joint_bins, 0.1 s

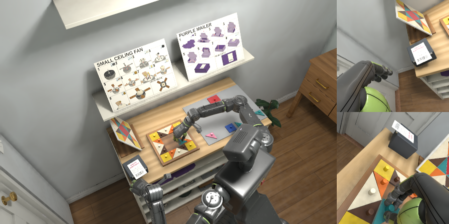R joints 81 36 -85 99 88 -55 -8, 479 -34 899, -1 -1 -100, 35 94 -1, 6, tips 15 35 124, 24 56 126, 6 56 126, -10 42 59, -22 41 53. L joints 87 100 -43 125 100 -93 28, 310 400 1123, -1 -1 -100, -100 0 1, 96, tips 15 12 123, 21 -106 124, 4 -106 125, -13 -107 122, -28 -104 102. Torso joints 372. Base. Camera -173 638 2400, 46 -41 -79, -72 -70 -5

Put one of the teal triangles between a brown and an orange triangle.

127 116 128 115 127 128 127 0 128 128 128 128 128 128 128 128 128 128 128 128 128 128 128 128 128 128 128 128 128 128 255 128 128 128 128 128 128 128 128 128 128 128 128 128 128 128 128 128 128 128
